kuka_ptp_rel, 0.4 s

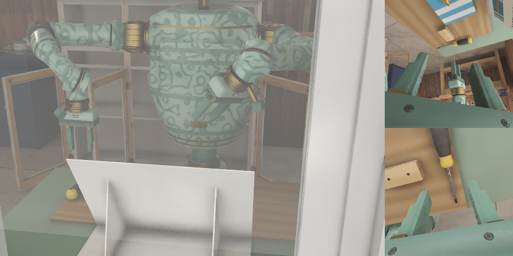R joints 112 69 -126 121 -120 83 -151, 379 -334 144, 0 -1 -100, -2 -100 1, 50. L joints 96 30 -84 74 154 -97 122, 520 72 314, -22 -59 -77, 79 -57 22, 56. Torso joints 375. Base. Camera 1629 221 681, -93 -15 -34, -16 99 0

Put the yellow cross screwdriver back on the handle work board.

END
